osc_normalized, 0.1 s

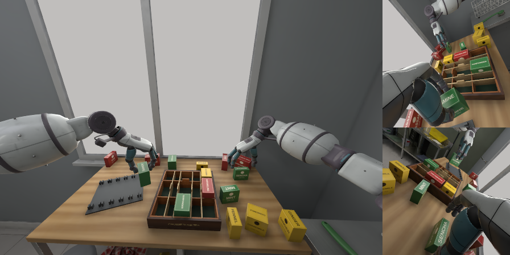R 835 -260 1011, 1 1 -100, -9 100 1, 102, tips 21 -4 153, 30 119 155, 6 119 155. L 692 234 1085, 2 2 -100, -48 88 1, 39, tips 21 -27 153, 30 -86 155, 6 -86 155. Base. Head 2 20. Camera 226 4 1444, 94 4 -34, 4 -100 0

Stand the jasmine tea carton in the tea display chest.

[0.000, 0.000, 0.000, 0.000, 0.000, 0.000, -0.71, 0.000, 0.000, 0.000, 0.000, 0.000, 0.000, 0.000, 0.000, 0.000, -0.120, -0.116, -0.002, -0.002, -0.001, -0.175, 0.60, 0.000, 0.000, 0.000, 0.000, 0.000, 0.000, 0.000, 0.000, 0.000, 0.000, 0.000, 0.000, 0.000, 0.000]
